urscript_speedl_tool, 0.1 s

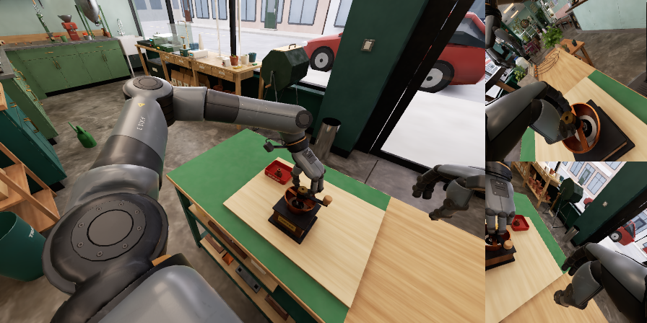R 415 333 241, 1 100 -1, 26 1 97, 42, tips 17 18 124, 26 75 125, 6 76 125, -13 40 67. L 195 448 380, 1 100 0, -69 1 72, 21, tips 17 -28 123, 25 -66 124, 6 -65 125, -14 -43 56. Camera 1469, 0 66 75, 100 0 0

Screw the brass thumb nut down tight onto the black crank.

speedl(in_tool([0.000, 0.000, 0.000, 0.00, 0.00, 0.00]), a=5) # right
rq_move(144) # right
set_thumb([0.000, 0.000, 0.000]) # right
set_index([0.000, 0.000, 0.000]) # right
set_middle([0.000, 0.000, 0.000]) # right
set_ring([0.000, 0.000, 0.000]) # right
speedl(in_tool([-0.005, 0.005, 0.005, -0.01, 0.02, -0.13]), a=5) # left
rq_move(236) # left
set_thumb([0.003, 0.080, 0.025]) # left
set_index([0.000, -0.030, 0.010]) # left
set_middle([0.000, -0.031, 0.015]) # left
set_ring([0.000, 0.000, 0.000]) # left
